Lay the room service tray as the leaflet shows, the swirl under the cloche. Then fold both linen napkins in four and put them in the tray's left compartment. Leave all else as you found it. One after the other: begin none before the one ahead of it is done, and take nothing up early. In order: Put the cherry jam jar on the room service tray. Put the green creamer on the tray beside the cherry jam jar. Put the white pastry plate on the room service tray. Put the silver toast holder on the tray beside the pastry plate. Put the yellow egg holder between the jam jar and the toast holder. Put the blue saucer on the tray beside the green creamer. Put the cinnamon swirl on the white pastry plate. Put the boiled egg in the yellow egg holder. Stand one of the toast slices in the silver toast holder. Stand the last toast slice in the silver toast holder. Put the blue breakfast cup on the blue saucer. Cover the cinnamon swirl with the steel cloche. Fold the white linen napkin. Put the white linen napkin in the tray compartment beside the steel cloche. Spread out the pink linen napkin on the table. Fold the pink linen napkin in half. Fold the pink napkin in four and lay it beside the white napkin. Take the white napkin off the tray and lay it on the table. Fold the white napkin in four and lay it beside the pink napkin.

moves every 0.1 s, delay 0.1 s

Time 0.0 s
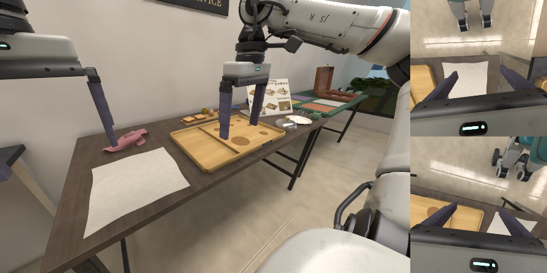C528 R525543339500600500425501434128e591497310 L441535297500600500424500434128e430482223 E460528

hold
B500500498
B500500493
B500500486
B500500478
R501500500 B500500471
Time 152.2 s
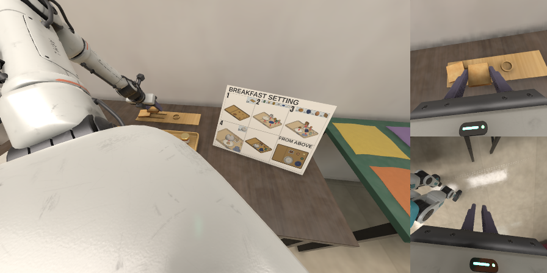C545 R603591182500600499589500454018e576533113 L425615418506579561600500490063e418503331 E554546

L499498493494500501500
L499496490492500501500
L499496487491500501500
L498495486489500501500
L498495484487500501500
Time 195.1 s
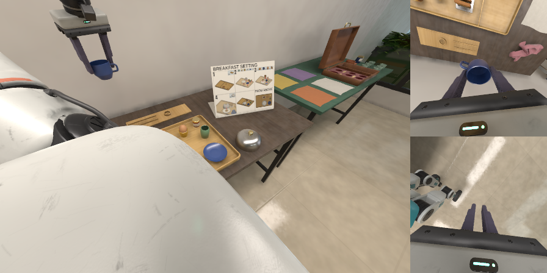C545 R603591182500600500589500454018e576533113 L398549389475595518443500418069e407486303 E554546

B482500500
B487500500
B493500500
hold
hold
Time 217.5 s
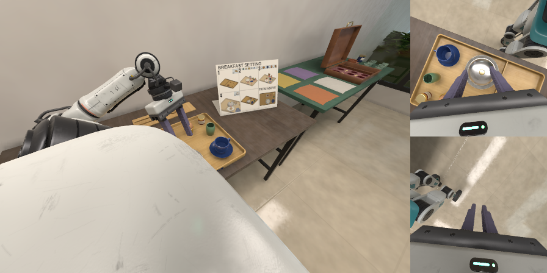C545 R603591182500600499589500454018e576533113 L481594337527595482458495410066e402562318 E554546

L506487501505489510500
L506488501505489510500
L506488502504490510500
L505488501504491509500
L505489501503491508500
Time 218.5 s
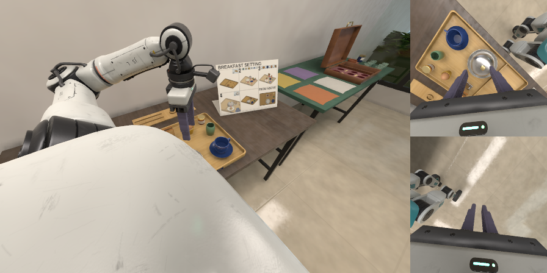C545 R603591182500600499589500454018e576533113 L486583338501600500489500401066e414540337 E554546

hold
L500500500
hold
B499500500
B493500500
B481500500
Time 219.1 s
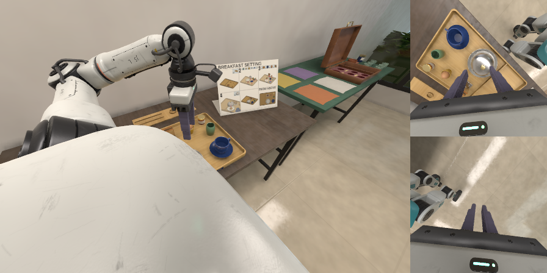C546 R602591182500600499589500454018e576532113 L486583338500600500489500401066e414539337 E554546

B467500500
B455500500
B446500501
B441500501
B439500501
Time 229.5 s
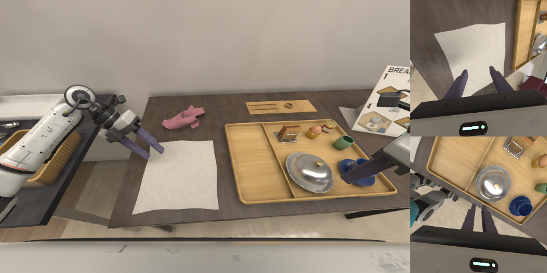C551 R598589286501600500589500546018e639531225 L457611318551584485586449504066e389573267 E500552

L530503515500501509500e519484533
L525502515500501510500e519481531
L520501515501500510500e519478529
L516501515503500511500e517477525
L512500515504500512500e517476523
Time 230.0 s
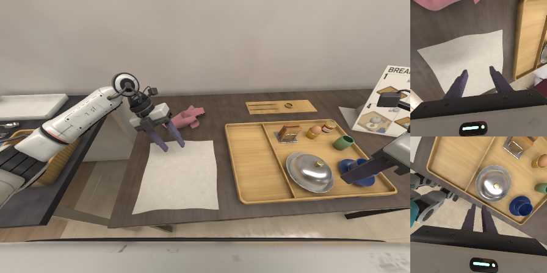C551 R598589286500600500589500546018e639531224 L472612327535592483594465503066e400562284 E500552

L507499515504499512500e516476520
L503498516505498511500e514476517
L501498516505498510500e513477514
L499497515505498509500e512479512
L497496514505498509500e511481510
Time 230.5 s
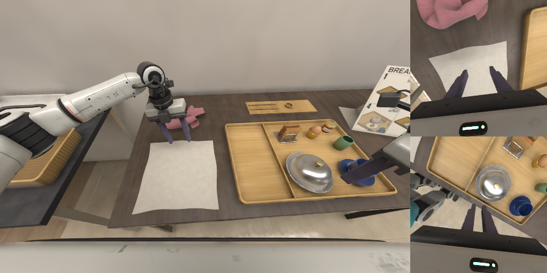C551 R598589286500600500589500546018e639531225 L474612335514599491599486503066e408550293 E500552

L497496513505498508500e510483508
L497496512504499506500e508486506
L496497510503499505500e506489504
L497498507503499504500e503492502
L499498504e501494501
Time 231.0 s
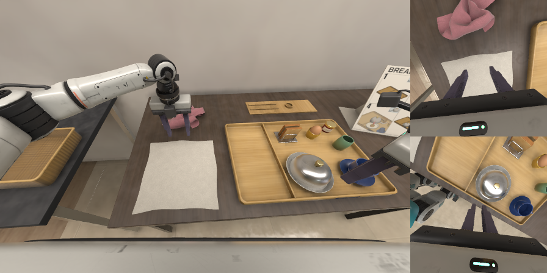C551 R598589286500600500589500546018e639530224 L472610341501600499600499505066e412542296 E500552

L499499501501500501500e501498501
hold
hold
R489501500500500500540 L501502500
R478502500500500500540 L500504500
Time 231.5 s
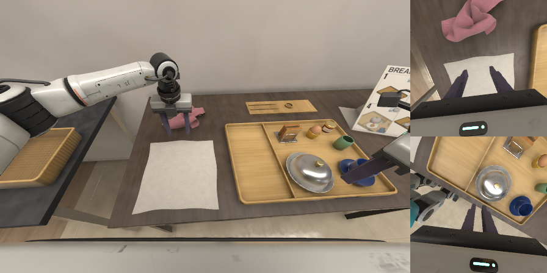C551 R598589286500600500589500545018e639531226 L472609342500600500600500505066e412542297 E500552

R469502500500500500540 L500506500
R464502500500500500540 L500506500
R459503500500500500540 L500506500
R456504501500500500529 L500507500
R455504501 L500507500
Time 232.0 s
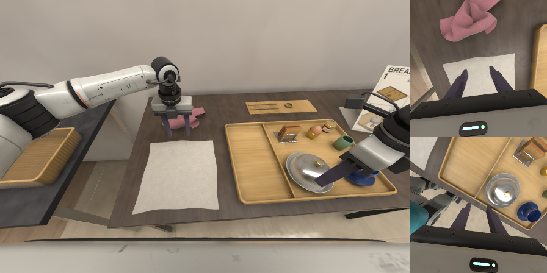C551 R578591286501600500589499546058e637535245 L472612342500600500600500505066e412543297 E500552

R455503500e485508549 L500507500
R455503500500500501500e480506549 L500508500
R455503500e475506549 L500508500
R455504500e468506549 L500508500
R454504500 L500508500
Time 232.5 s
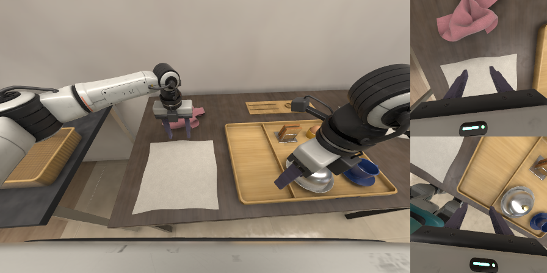C551 R554593286501600500589499546066e623539273 L472617342500600500600500505066e413545296 E500552

R455504500 L500509499
R455504500500501501500 L500508500
R455506499500504501500 L500508500
R455508498500506501500 L500507500
R456511496500508501500 L500507500
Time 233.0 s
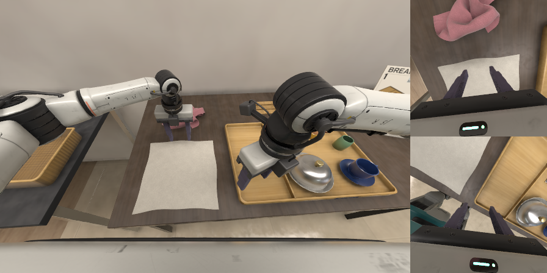C551 R529595285501600499591499542066e599542294 L472621342500600500600500505066e413547296 E500552

R457513496501510501500 L501507500
R457513496501510501500 L501507500
R457512496500510501500 L500507500
R457512496500510501500 L500506499
R457513496501510501500 L500506499
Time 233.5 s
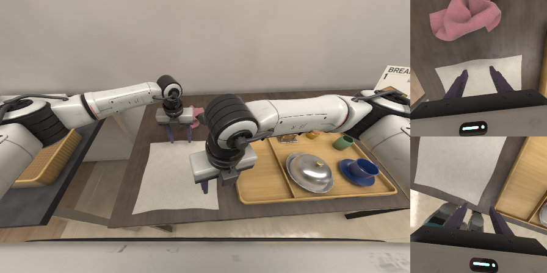C551 R505602283501600499597499524066e574547302 L472625342500600500600500505066e414549296 E500552

R457514496501510501500 L500505500
R458515497500510501500 L500505501
R463521497500508501500 L501505500
R469527498501506501500 L500505500
R478531499 L500505500
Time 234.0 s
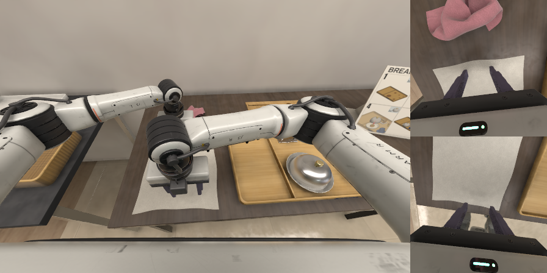C551 R483612281501600500600499507066e553552301 L473628342500600500600500505066e414551296 E500552

R485532499 L500504500
R490529500 L500504500
R492524500 L500503500
R493520500500500501500 L500503500
R494515500 L500503500
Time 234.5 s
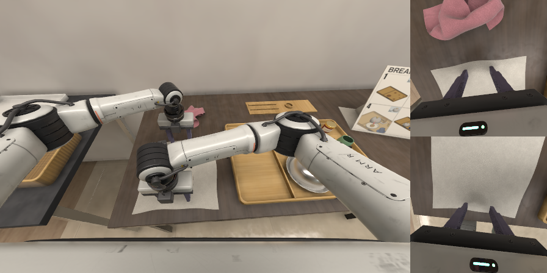C551 R476628281501600500600499506066e548559298 L472630342500600500600500505066e414552296 E500552

R497508499
R499503500
hold
hold
hold
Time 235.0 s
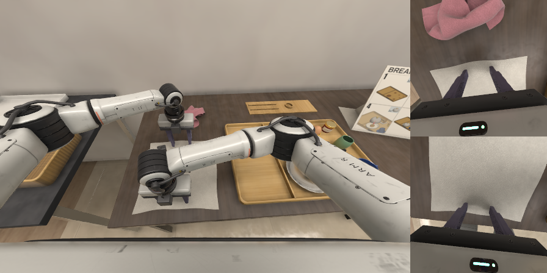C551 R475631281500600500600500506066e547560298 L472631342500600500600500505066e414552295 E500552

R500502500 L500502500
R500504500 L500504500
R501504500 L501505500
R500503500
R500502500 L500502500
hold
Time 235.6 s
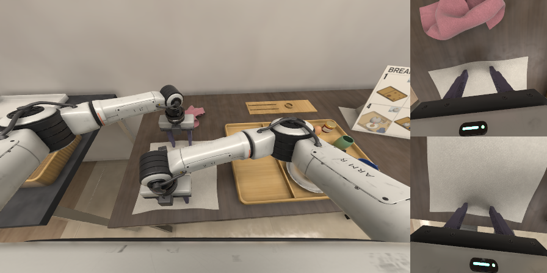C551 R475632281500600500600500506066e547561297 L473632342500600500600500505066e415553295 E500552

R500501500 L499502500
R500502500 L500502500
R500502500 L500502500
L500503500
R500501500
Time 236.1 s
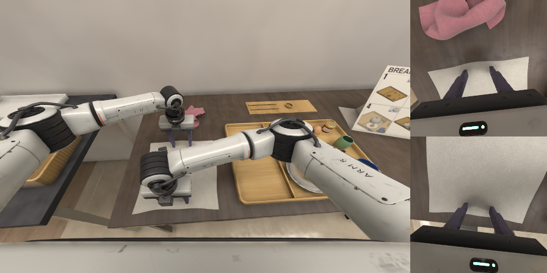C551 R475633281500600500600500506066e547561298 L473633342500600500600500505066e415553296 E500552

hold
hold
hold
R500501500
R500502500
R500503500
hold
L500504500
L500504500499500500500
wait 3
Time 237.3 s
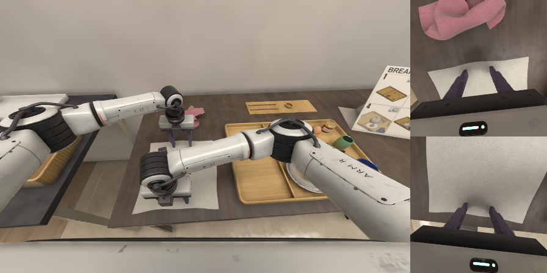C551 R475633281500600500600500506066e547561298 L473633342500600500600500505066e415553296 E500552

R500503500500500500490 L500504500500500500490
R500503500500500500490 L500503500500500500490
R500503500500500500490 L499503500500500500490
L499504500499500500490
L499504500499500500490
R501503500500500500490 L499504500500500500490
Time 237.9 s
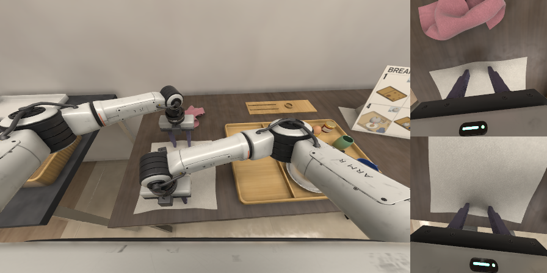C551 R475633281500600501600500506056e547561298 L473633342500600500600500505046e415553296 E500552

R501503500499500500490 L499504499500500500490
R501503500499500500490 L499504499500500500490
R500503500500500500490 L500504499499500500490
R500503500500500500490
R500503500500500500490 L499504500499500500490
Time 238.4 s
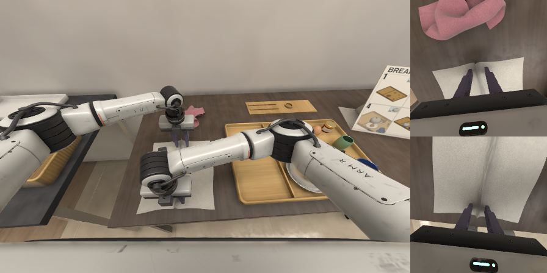C551 R475633281500600500600500506027e547561298 L473633342500600500600500505037e415553296 E500552

R501503500500500500490 L499504500500500500490
R501504500500500500490 L499504499500500500490
R500503500500500500491 L500504499499500500490
R500503500500500500491 L500504499499500500490
R500504501500500500495 L500505500500500500491
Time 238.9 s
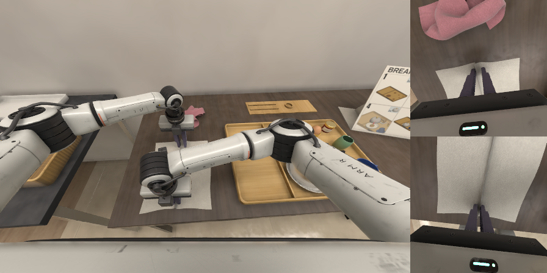C551 R475633281500600500600500506008e547561298 L473633342500600500600500505018e415553296 E500552

L499505500500500500491
R501503501
hold
hold
R501504501
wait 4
R501503501
hold
hold
R501504501
L499504499
hold
L500505499499500500495
hold
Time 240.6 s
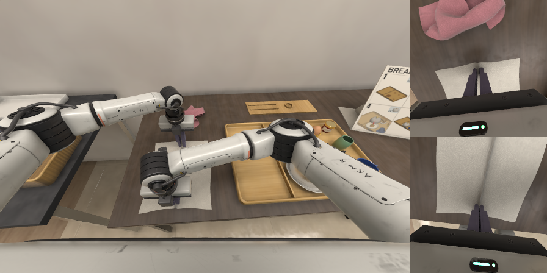C551 R475633281500600500600500506002e547561298 L473633342500600501600500505008e415553296 E500552

R501503501
hold
hold
R501504501
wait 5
R501503501
hold
hold
R501504501
hold
hold
hold
hold
R501498501 L499498499
R500491501 L499492499
R499483500 L499484501
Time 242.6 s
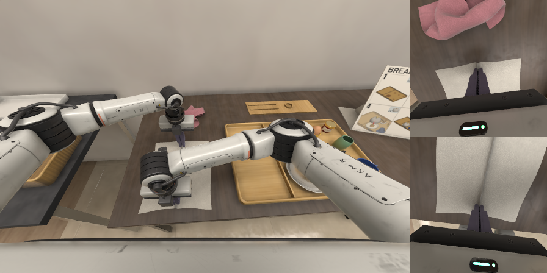C551 R475632281500600500600500506002e548560298 L472632342500600500600500505002e414552295 E500552

R499478499 L500478500
R500476500 L500475500
R500475500 L499475500
R500475500 L499475500
R499475499 L499475499
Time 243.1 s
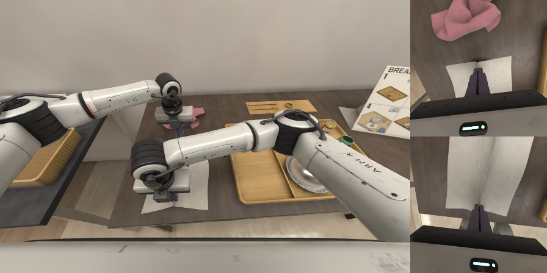C551 R475618281500600500600500506002e547554300 L472618342500600500600500505002e412546296 E500552

R500475500 L499474500
R500476500 L499475500
R500478500 L500478500
R500480500e497483503 L500481500
R499483500e499477504 L499483500
